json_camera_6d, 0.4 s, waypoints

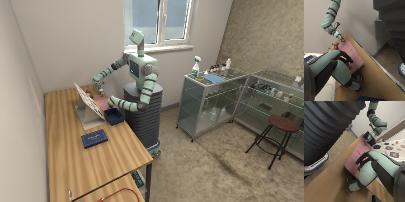R -564 -52 1704, 2 90 43, 54 35 -76, 28, tips 13 12 90, 13 67 91, 5 36 62. L -406 79 1497, -11 79 60, 53 56 -64, 28, tips 13 -12 91, 13 -67 91, 5 -36 62. Base. Camera 864, 5 -86 -51
{"right": {"position": [-0.564, -0.052, 1.704], "rotation": [0.839, -0.245, 0.485, 0.543, 0.349, -0.764], "gripper": 0.028, "thumb": [0.013, 0.012, 0.090], "index": [0.013, 0.067, 0.091], "middle": [0.005, 0.036, 0.062]}, "left": {"position": [-0.406, 0.079, 1.497], "rotation": [0.839, -0.246, 0.486, 0.532, 0.558, -0.637], "gripper": 0.028, "thumb": [0.013, -0.012, 0.091], "index": [0.013, -0.067, 0.091], "middle": [0.005, -0.036, 0.062]}, "base": [0.000, 0.000, 0.000]}

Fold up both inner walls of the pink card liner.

{"right": {"position": [-0.555, -0.039, 1.693], "rotation": [0.840, -0.243, 0.486, 0.543, 0.373, -0.752], "gripper": 0.028, "thumb": [0.013, 0.011, 0.090], "index": [0.013, 0.067, 0.091], "middle": [0.005, 0.037, 0.062]}, "left": {"position": [-0.416, 0.076, 1.513], "rotation": [0.839, -0.247, 0.484, 0.535, 0.532, -0.656], "gripper": 0.029, "thumb": [0.013, -0.011, 0.091], "index": [0.013, -0.068, 0.091], "middle": [0.005, -0.037, 0.062]}, "base": [0.000, 0.000, 0.000]}
